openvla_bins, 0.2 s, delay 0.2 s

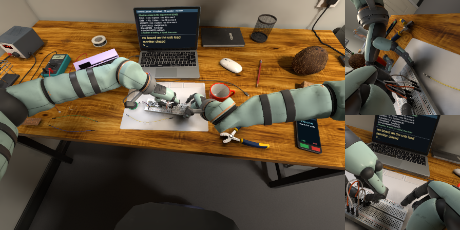R 52 -22 573, -49 36 79, 19 -84 50, 33, tips 13 9 104, 13 72 105, 5 37 54. L -13 -37 584, 14 40 91, -99 -1 15, 5, tips 14 -27 90, 15 -52 92, 5 -36 58. Camera 494, -3 -52 -85

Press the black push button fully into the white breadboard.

128 128 128 128 128 128 58 128 128 128 128 128 128 128 128 128 130 127 125 130 138 122 14 128 128 128 128 128 128 128 128 128
